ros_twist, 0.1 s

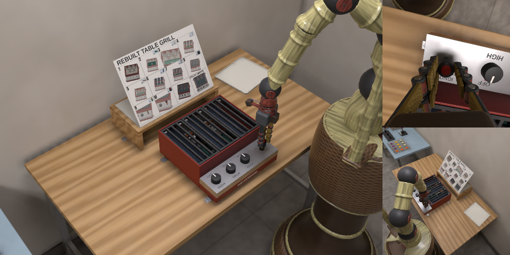R 330 230 129, -1 -1 -100, -13 99 -1, 28. Base. Camera -339 1401 1503, 48 -53 -70, -74 -67 0

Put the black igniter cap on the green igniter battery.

twist: {linear: {x: -0.002, y: 0.004, z: -0.047}, angular: {x: 0.00, y: 0.00, z: 0.00}}
gripper: {position: 0.019}
cmd_vel: {linear: {x: 0.000, y: 0.000}, angular: {z: 0.00}}
